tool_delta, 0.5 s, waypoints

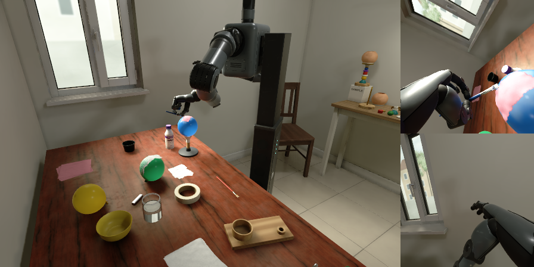R -30 246 1770, -82 56 -9, -33 -34 88, 96, tips 17 -36 107, 32 130 106, 6 131 107, -20 131 104. L -134 386 1144, -46 84 -31, 86 32 -40, 0, tips 17 -36 108, 24 -52 109, 6 -45 63, -14 -43 56. Base. Camera 648, 0 40 92, 100 1 0

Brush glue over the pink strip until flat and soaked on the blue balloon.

R500500500500500500500t500499498i500499500m500500500r500501500 L500500500500500500501t501497498i499505497m500500500r500501501 B500500500
